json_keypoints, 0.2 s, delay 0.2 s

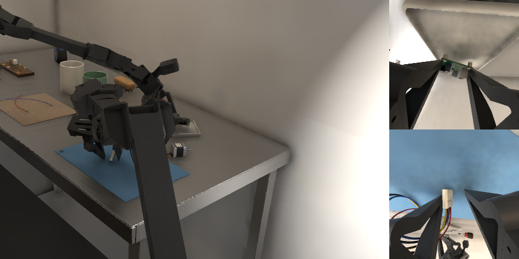R 338 61 19, 39 16 -91, -55 83 -10, 35. L 582 101 39, 50 -51 -70, 72 69 0, 39. Camera -224 -704 520, 68 61 -41, 70 -71 9
{"right": {"points": [290.6, 41.7, 127.4, 352.9, 37.9, 21.3, 322.7, 83.3, 16.1]}, "left": {"points": [522.2, 162.3, 123.3, 603.1, 121.0, 39.5, 560.7, 80.3, 39.3]}}

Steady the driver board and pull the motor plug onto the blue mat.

{"right": {"points": [289.6, 41.0, 127.3, 352.1, 36.8, 21.3, 322.2, 82.7, 16.2]}, "left": {"points": [522.5, 162.4, 123.3, 601.6, 119.4, 39.5, 562.7, 82.0, 39.4]}}
